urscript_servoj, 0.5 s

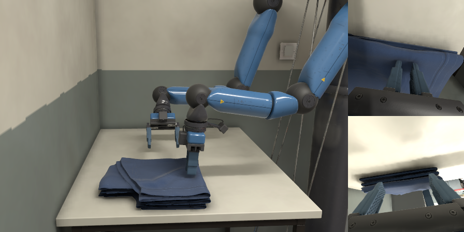R joints 17 11 81 46 -89 -85, 548 -193 77, 27 67 -69, -93 37 0, 94. L joints -17 23 75 0 -94 -5, 572 61 72, 8 -3 -100, 37 93 0, 21. Torso joints 737. Base. Camera 1064 936 466, -43 -87 -22, -90 44 1
servoj([0.3022, 0.1996, 1.4210, 0.8042, -1.5499, -1.4803]) # right
rq_move(0) # right
servoj([-0.3022, 0.4080, 1.3177, 0.0058, -1.6426, -0.0805]) # left
rq_move(198) # left
set_torso([0.737])
set_base([0.000, 0.000, 0.0000])

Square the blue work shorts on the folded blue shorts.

servoj([-0.3010, 0.3751, 1.4062, 0.0060, -1.7195, -0.0813]) # left
rq_move(174) # left
set_base([0.000, 0.000, -0.0002])
